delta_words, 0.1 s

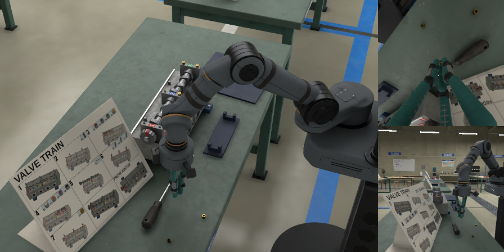R -32 1258 1133, -1 100 0, -32 0 -95, 9. Base. Camera 1320, 0 66 75, 100 -1 0

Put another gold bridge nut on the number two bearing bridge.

R left 5 up 32 away 38 ccw 14 tipright 1 close 9
